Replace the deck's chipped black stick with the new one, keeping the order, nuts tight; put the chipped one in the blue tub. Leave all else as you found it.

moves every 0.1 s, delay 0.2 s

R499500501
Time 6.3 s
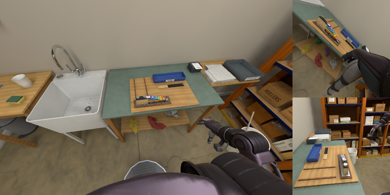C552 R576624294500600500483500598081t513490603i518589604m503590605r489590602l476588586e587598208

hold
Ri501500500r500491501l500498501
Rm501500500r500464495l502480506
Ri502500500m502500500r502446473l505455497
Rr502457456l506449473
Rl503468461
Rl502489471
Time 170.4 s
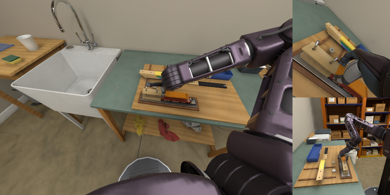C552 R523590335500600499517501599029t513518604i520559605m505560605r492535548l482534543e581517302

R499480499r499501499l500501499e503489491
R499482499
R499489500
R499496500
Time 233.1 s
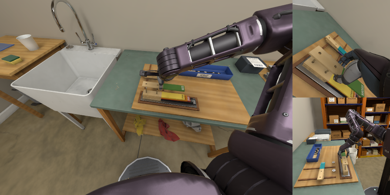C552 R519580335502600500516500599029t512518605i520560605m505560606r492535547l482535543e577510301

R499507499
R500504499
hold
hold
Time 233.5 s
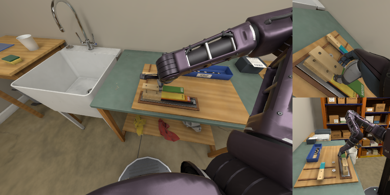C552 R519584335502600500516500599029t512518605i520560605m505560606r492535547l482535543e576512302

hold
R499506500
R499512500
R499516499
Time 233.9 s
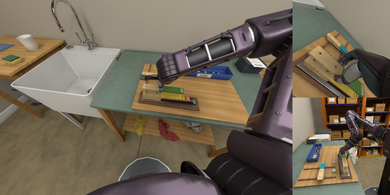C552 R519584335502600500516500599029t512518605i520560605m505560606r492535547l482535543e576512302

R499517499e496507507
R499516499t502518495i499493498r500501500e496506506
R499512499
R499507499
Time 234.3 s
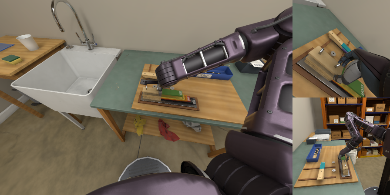C552 R519590336502600500516500599029t512518605i520560605m505560606r492535547l482535543e575516305

hold
hold
Rt502513497i499494499m500493497
R499497499t501504499i500498499m500497499
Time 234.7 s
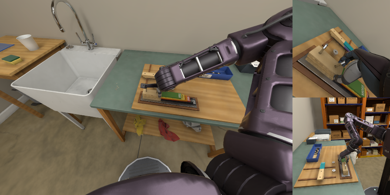C552 R519594335502600500516500599029t512519604i520560605m505560606r492536547l482535543e574517306

R499485499t500499500i500501500m500501500
R499472501t500497500i500503500m500503500
R498464508t500496500i500505500m500505500
R497464519t500484499i500517500m500517499r500500503l500499503e502483489
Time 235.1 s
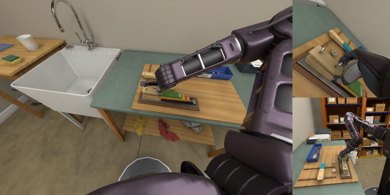C552 R519590335502600500516500599032t512516604i520561605m505561606r492536547l482535543e575516305

R496478534t500475499i500523500m500525499r500499503e495493498
R495496545t500479499i500518500r500498506l501498505e489505509
R495510549500501501500t501489499i500508500m500511500l500500503e485512516
R495516549i500503499r500500503
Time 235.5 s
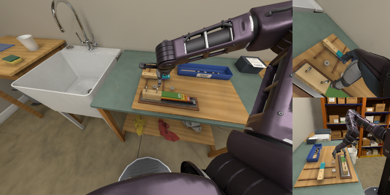C552 R518578347502600499516500599072t512497605i520581606m505581605r492535550l482534545e575510302

R495518549i500502500r500500502l500500501e484524520
R495519547501501501500r500500502l500500501e484530520
R495520542
R496520535l500500501
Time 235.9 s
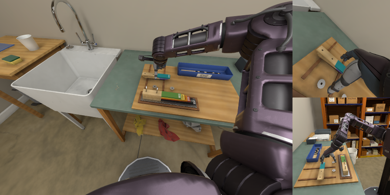C552 R516585367501600499517501599081t513491604i520587605m505588605r492534554l482534548e568517309

R497519521
R499519509l501499501
R499513502
hold
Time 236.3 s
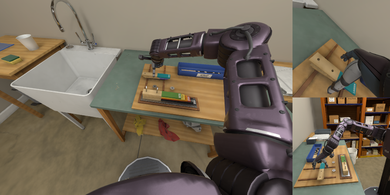C552 R515593380500600499518501598081t513491604i520588605m505588605r492534555l482534549e562527315

hold
hold
R499503497t500515501i500487501m500489500
R499507497
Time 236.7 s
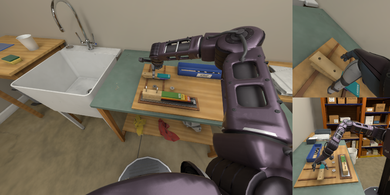C552 R515595380500600500518500598081t513491604i520588605m505588605r492534555l482533550e561529316

R499508498i500489500m500489500
R499506499t500510499i500492499m500488499
Rt499512500i500491500m500488500e504506500
Rt500513500i500489500m500488500
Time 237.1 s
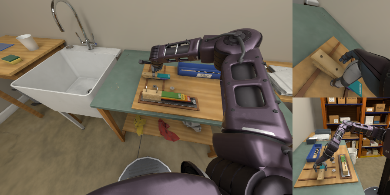C552 R515598380500600499518501598056t513506605i520574606m505576605r492534555l482533550e561530316

Rt500511500i500488500m500488500
Rt500510500i500487500m500488500
Rt500500499i500492500m500493500
Rt501507498i499498499m500499499
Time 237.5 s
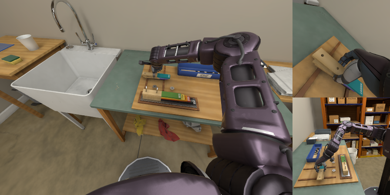C552 R515598380500600500518500598031t513518605i520561606m505561606r492534555l482533550e562532317

Rt502515496i499497498m500498498r500500497l500500498
Rt502521495i499496498m500497497
Rt501517496i499493498m500494497
R500498499t501516496i499490498m500491497r500500498l501500498
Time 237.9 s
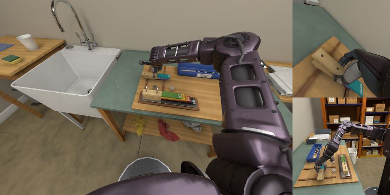C552 R515598380500600500518500598030t513518604i520561606m505561605r492534554l482533549e562532317

R500491499i499489498r500500498
R499482496r500500498l501500498
R499474484
R501471471i499491498r500500498l500500498
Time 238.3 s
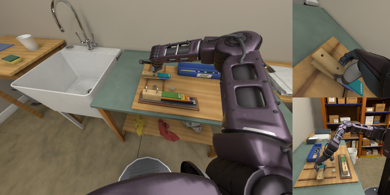C552 R515596380500600500518500598029t513519604i520561606m505561605r492534551l483533547e562531316

R502471461
R502475455e519476483
R502477452r500501498l500501499e517476482
R501479450500499499500e516478482
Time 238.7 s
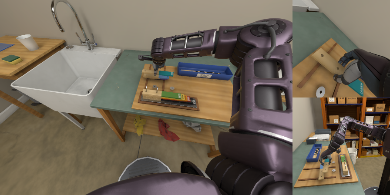C552 R516585367500600500518500598029t513519604i520561606m505561605r492534549l482533545e568524312

R501485449e511475481
R502491450e507474481
R502496458e506481485
R501499469r499501499l500501499e503487490
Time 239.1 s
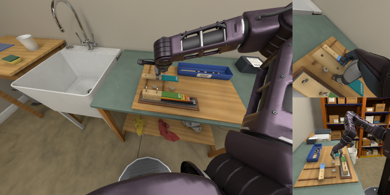C552 R517577344500600501516499599029t513519604i520561606m505561605r492535548l482534544e575511302

R500501483e500493495
R499500494499500500500e500497498
hold
hold
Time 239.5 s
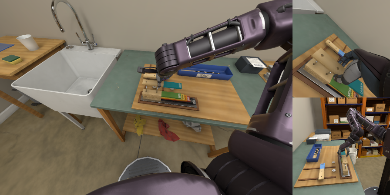C552 R517577336500600501517499599029t513519604i520561606m505561605r491535547l482535543e575508300

R499504499
R499508498500500501500
R499509498
R499507499
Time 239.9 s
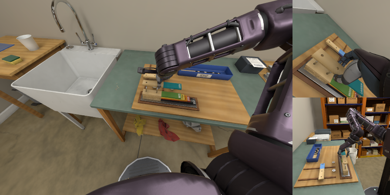C552 R517578336500600500517500599029t513519604i520561606m505561605r491535547l482535543e575508300

R499506499
R499507499
R499508499
R499507500
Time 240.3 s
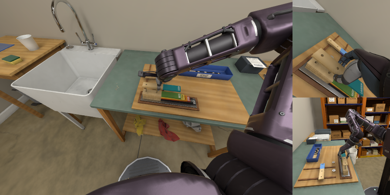C552 R517581336499600500517500599029t513519604i520561606m505561605r491535547l482535543e575510301

R499504499
R499501499
hold
hold
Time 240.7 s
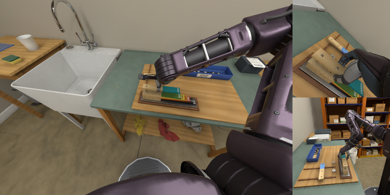C552 R517584336499600500517500599029t513519604i520561606m505561605r491535547l482535543e575511303

R499505499
R499510499
R499513500
R500514500
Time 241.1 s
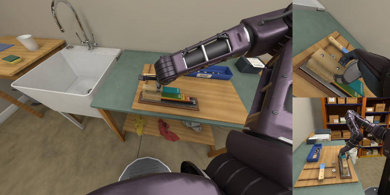C552 R517585336499600500517500599029t513519604i520561606m505561605r491535547l482535543e575512303

R500513499e498505504
R499510499
R499505499500499500500
hold
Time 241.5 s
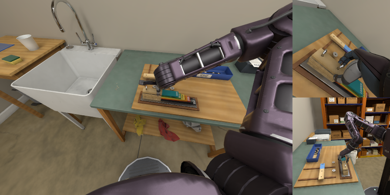C552 R517591336499600500517500599029t513519604i520560605m505561605r491535547l482535543e573515306

hold
hold
Rt502513498i499493499m499494499r500501500
R499498500t500504500i500498500m500498500r500501500
R499486499t500499500i500501500m500501500r500499500
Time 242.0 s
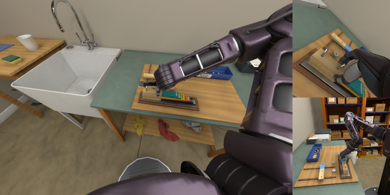C552 R517592336499600500516500599030t513519604i520560606m505561605r491536547l482535543e573515306

R499473501t500497500i500503500m500503500r500499500
R498467511t500496500i500505500m500505500
R498470523t500484500i500516500m500516500r500500503l500499503
R497484537t500475499i500524499m500524500r500499503e496495500
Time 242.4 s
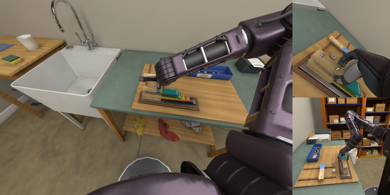C552 R517585337499600500516500599034t513516605i520563606m505563605r491535547l482535543e575513304

R497499546500499500500t500479499r500499506l501498505e489504509
R497512548500498499500l500499503e490519517
R497518548l500500502e490528520
R498521547501498500500r500500502l500500501e488528519
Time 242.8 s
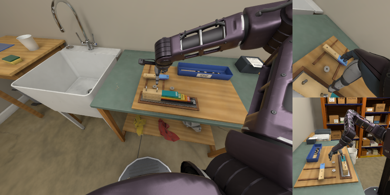C552 R516581355500600499514501599081t513492604i520587605m505587605r492534553l482533548e572513306

R497522545501498500500r500500502l500500501e488530518
R498521540l501499502e487530517
R498521533501499500500l500500501e486523513
R498521520
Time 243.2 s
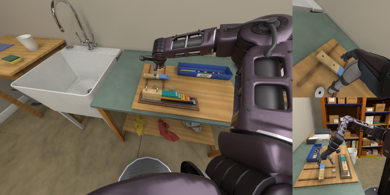C552 R516588373500600499512501599081t513491604i520587605m505587605r492534555l482533549e568522312

R499519507
R499512501l501500501
hold
R499501499501500499500
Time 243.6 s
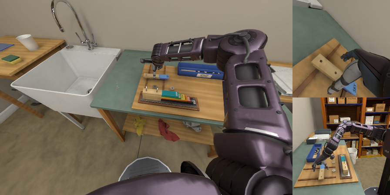C552 R515596380500600499512501599081t513491604i520587605m505587605r492534555l482533550e563530316

hold
hold
R499503497t500508501i500495501m500494500
R499507495t500515501i500486501m500488500
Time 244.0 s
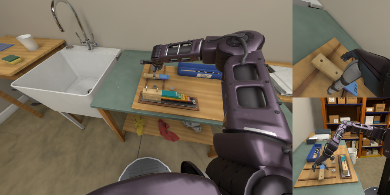C552 R515597380500600500512500599081t513491604i520587605m505587605r492534555l482533550e563531316

R499507496i500487500m500488500
R499505498t500510500i500490500m500488500
R499503499t500510500i500490500m500488500
Rt500513500i500489500m500488500
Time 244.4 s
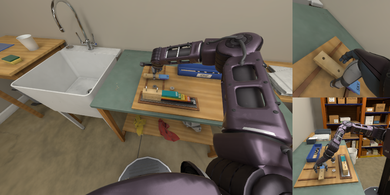C552 R515600379500600500512500599058t513505605i520574606m505576605r492534555l482533550e563532316

Rt500511500i500489500m500488500
Rt500510500i500487500m500488500
R499499499t500510500i500487500m500488500
Rt500504499i499499499m500499499l500500499
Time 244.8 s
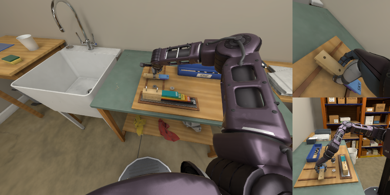C552 R515600379500600500512500599031t513517605i520561606m505560606r492534555l482533550e563533316

Rt501513497i499499498m500499498r500500498l500500498
Rt502520494i499497497m500496496
Rt502517495i499493498m500493497r500500497l501500498
R499498499t501517496i499489498m500489497l501500498
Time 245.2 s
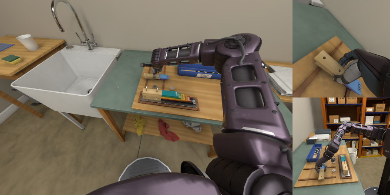C552 R515600379500600500512500599030t513518605i520561605m505561606r492534554l482533549e563533316

R499490499t501516496r500500498
R499481497r500500498l500500498
R500474485m499491497r500500498l500500498
R500469472e514476488
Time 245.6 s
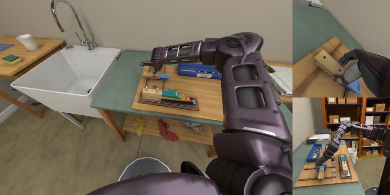C552 R515598379500600500512500599029t513518605i520560605m506560605r492534552l483533547e563532316

R499470461500501500500i499491498r500500498l500500498
R499472455500503500500
R499474453499503500500
R499476453499503500500r500501498l500501499e512479484
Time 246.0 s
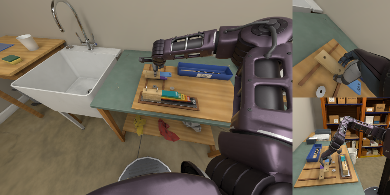C552 R515584365500600501514499599029t513518605i520560605m505560605r492533549l482533544e570521310

R499482450e508473482
R499490450e502471482
R499496458e499475485
R499499469e499485491
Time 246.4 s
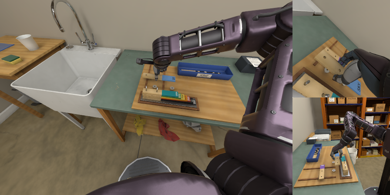C552 R515577345500600501516499599029t513518605i520560605m505560605r492534548l482534543e574511303

R499500483r500501500l500501499e500494496
hold
hold
hold
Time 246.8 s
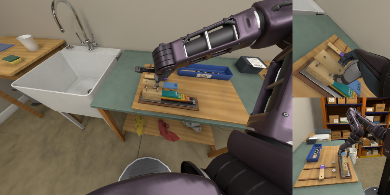C552 R515577336500600500516500599029t513518605i520560605m505560605r492535547l482535543e573507301

R499504499499500499500r499501499
R499508499499500498500
R499509499500499498500
R499507499
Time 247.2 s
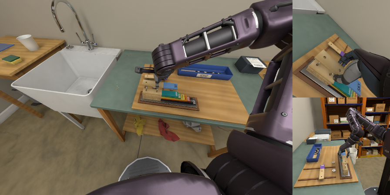C552 R515578336501600499516501599029t513518605i520560605m505560605r492536547l482535542e573507301

R499507499
R499507499
R499507499
R499507499
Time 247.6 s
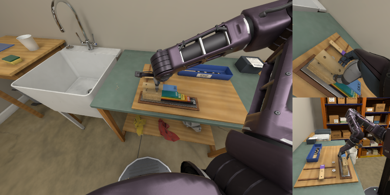C552 R515582336502600499515500599029t513518605i520560605m505560605r491536547l482535542e572509303

hold
hold
hold
R499507500
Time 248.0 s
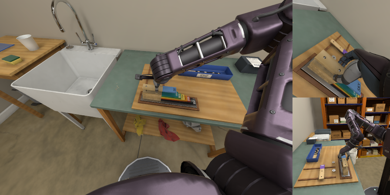C552 R515584336502600499515500599029t513518605i520560605m505560605r491536547l482535542e571510304

R500513500
R500515500
R499513499
R499508499
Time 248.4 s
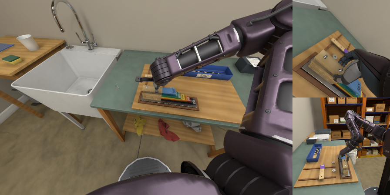C552 R515588336502600499515500599029t513518605i520560605m505560605r491536547l482535542e571512305

hold
hold
Rt501513497i499493499m500493498
R499497499t500504499i500498499m500498499
R499486499t500499500i500501500m500501500e500489493
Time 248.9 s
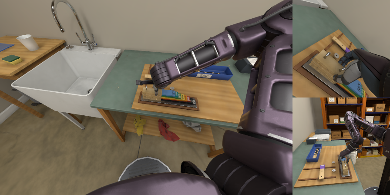C552 R515590336502600500515500599029t513518605i520560605m505560605r491536547l482535542e570514307

R499474502t500497500i500503500m500503500
R499471513t500496500i500505500m500505500
R499475528t500485500i500516500m500516500r500499504l500499503
R499489540t500476499i500525500m500525500r500499503
